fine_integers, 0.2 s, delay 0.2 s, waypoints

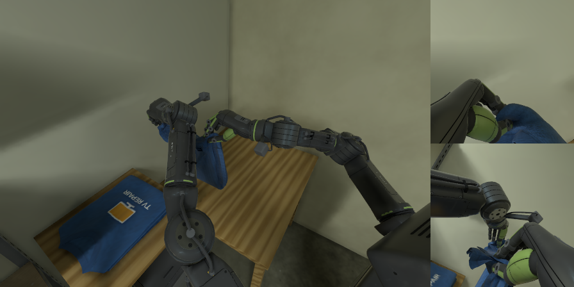R 561 34 1383, 59 45 -67, 66 22 72, 3, tips 15 34 125, 21 51 126, 4 52 126, -12 49 122, -28 49 109. L 759 87 1369, 53 -15 -83, -84 -23 -49, 3, tips 17 -34 125, 23 -52 126, 6 -51 126, -12 -48 122, -27 -48 110. Base. Camera 120 303 1745, 66 -44 -60, -57 -82 -2
56118,3371,138341,14353,22165,11005,254,1538,3383,12515,2134,5097,12586,408,5178,12648,-1240,4871,12199,-2799,4915,10909,75895,8679,136867,-21652,17887,-7752,292,1673,-3353,12474,2283,-5161,12608,557,-5128,12612,-1223,-4780,12223,-2722,-4848,10966,0,0,0

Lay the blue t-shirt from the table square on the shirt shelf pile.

56817,4858,137962,14396,22213,10882,0,1863,6809,10950,1872,3112,11673,442,4181,12041,-1212,4726,12134,-2786,4993,10910,76741,10207,136357,-21699,17891,-7977,0,1883,-6637,11085,1927,-3247,11796,512,-4098,12051,-1201,-4669,12174,-2711,-4934,10963,6290,6515,580
